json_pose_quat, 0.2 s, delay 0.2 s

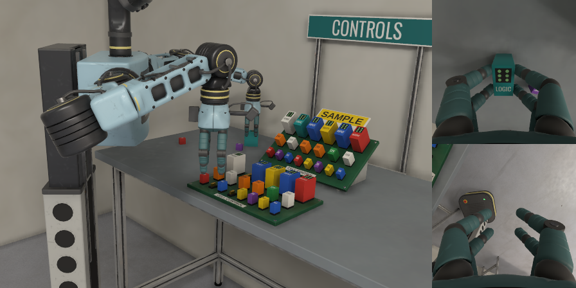R 297 -384 223, 0 0 -100, -10 -99 0, 36, tips 18 -26 131, 19 26 131, -19 26 131, -19 -26 131. L 503 493 58, -1 0 -100, -15 -99 0, 25, tips 19 19 129, 19 -21 130, -19 -21 130, -19 20 130. Base. Camera 243 -1307 541, 6 96 -28, 100 -6 2
{"right": {"position": [0.297, -0.384, 0.223], "rotation": [0.001, 0.999, -0.052, -0.001], "gripper": 0.036, "thumb": [0.018, -0.026, 0.131], "index": [0.019, 0.026, 0.131], "middle": [-0.019, 0.026, 0.131], "ring": [-0.019, -0.026, 0.131]}, "left": {"position": [0.503, 0.493, 0.058], "rotation": [0.002, 0.997, -0.076, -0.002], "gripper": 0.025, "thumb": [0.019, 0.019, 0.129], "index": [0.019, -0.021, 0.130], "middle": [-0.019, -0.021, 0.130], "ring": [-0.019, 0.020, 0.130]}, "base": [0.000, 0.000, 0.000]}

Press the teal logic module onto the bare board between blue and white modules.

{"left": {"position": [0.505, 0.463, 0.099], "rotation": [0.002, 0.998, -0.059, -0.003], "gripper": 0.010, "thumb": [0.019, -0.011, 0.112], "index": [0.019, 0.026, 0.097], "middle": [-0.019, 0.025, 0.097], "ring": [-0.019, -0.025, 0.097]}}
